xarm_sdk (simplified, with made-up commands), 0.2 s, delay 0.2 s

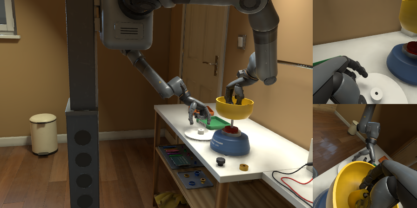R 493 -64 953, 1 0 -100, -21 98 0, 22, tips 17 26 124, 25 63 125, 6 65 124, -14 42 56. L 432 133 820, -7 -54 -84, -100 0 8, 44, tips 17 -5 124, 27 -88 125, 6 -44 75, -13 -40 67. Base. Camera -82 -1092 1248, 23 94 -25, 97 -22 3
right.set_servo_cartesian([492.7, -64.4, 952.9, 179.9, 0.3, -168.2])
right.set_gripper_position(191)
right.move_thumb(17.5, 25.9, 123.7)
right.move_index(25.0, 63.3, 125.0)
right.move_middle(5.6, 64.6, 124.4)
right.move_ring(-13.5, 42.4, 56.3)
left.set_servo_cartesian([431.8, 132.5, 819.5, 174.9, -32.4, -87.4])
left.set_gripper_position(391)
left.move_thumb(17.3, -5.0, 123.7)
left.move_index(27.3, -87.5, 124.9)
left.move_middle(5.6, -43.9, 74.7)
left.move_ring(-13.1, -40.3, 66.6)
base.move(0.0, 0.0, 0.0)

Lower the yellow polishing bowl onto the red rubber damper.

right.set_servo_cartesian([492.9, -64.4, 927.6, 179.9, 0.4, -168.2])
right.set_gripper_position(60)
right.move_thumb(20.5, 50.8, 115.7)
right.move_index(24.0, 52.0, 121.2)
right.move_middle(5.6, 49.0, 116.6)
right.move_ring(-13.3, 42.0, 57.0)
left.set_servo_cartesian([431.7, 132.6, 819.6, 174.9, -32.4, -87.4])
left.set_gripper_position(392)
left.move_thumb(17.4, -4.6, 123.7)
left.move_index(27.7, -88.3, 124.8)
left.move_middle(5.6, -44.1, 74.4)
left.move_ring(-13.1, -40.3, 66.7)
base.move(-0.1, 0.0, 0.0)
